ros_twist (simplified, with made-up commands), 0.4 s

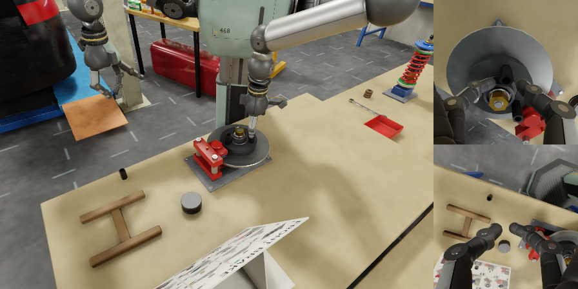R 413 -360 313, 0 0 -100, -91 41 0, 8, tips 0 -14 145, 23 102 129, 0 12 147, -23 102 130. L 321 73 149, 1 1 -100, 99 -12 1, 27, tips 0 23 145, 23 -100 132, 0 -22 147, -23 -95 136. Base. Camera 1030 42 707, -74 -10 -67, -14 99 1

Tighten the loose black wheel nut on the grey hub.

right_twist: {linear: {x: 0.000, y: 0.000, z: 0.000}, angular: {x: 0.00, y: 0.00, z: 0.00}}
right_gripper: {position: 0.009}
right_thumb: {thumb_x: 0.000, thumb_y: 0.000, thumb_z: 0.000}
right_index: {index_x: 0.000, index_y: 0.000, index_z: 0.000}
right_middle: {middle_x: 0.000, middle_y: 0.000, middle_z: 0.000}
right_ring: {ring_x: 0.000, ring_y: 0.000, ring_z: 0.000}
left_twist: {linear: {x: 0.001, y: -0.001, z: -0.008}, angular: {x: -0.01, y: -0.02, z: 2.09}}
left_gripper: {position: 0.027}
left_thumb: {thumb_x: 0.000, thumb_y: 0.000, thumb_z: 0.000}
left_index: {index_x: 0.000, index_y: 0.000, index_z: 0.000}
left_middle: {middle_x: 0.000, middle_y: 0.000, middle_z: 0.000}
left_ring: {ring_x: 0.000, ring_y: -0.003, ring_z: -0.002}
cmd_vel: {linear: {x: 0.000, y: 0.000}, angular: {z: 0.000}}
